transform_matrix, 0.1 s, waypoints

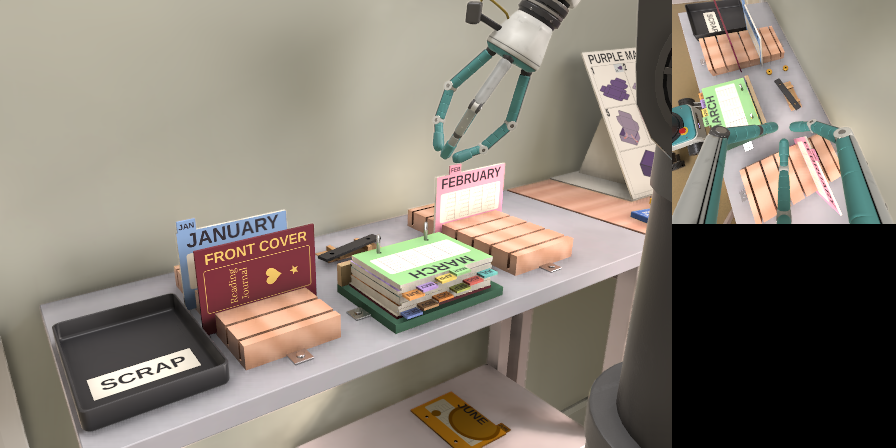R 533 -300 945, 30 42 -86, 66 -74 -13, 21, tips 0 -17 199, 14 8 200, -15 8 199. Base. Camera -93 255 1144, 81 -47 -35, -51 -86 -2
matrix: 0.688 0.660 0.300 0.533 0.525 -0.739 0.421 -0.300 0.500 -0.132 -0.856 0.945; gripper: 0.021; thumb: 0.000 -0.017 0.199; index: 0.014 0.008 0.200; middle: -0.015 0.008 0.199
base: 0.000 0.000 0.000

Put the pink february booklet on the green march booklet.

matrix: 0.552 0.813 0.186 0.549 0.749 -0.581 0.319 -0.324 0.367 -0.037 -0.929 0.943; index: 0.015 0.008 0.199
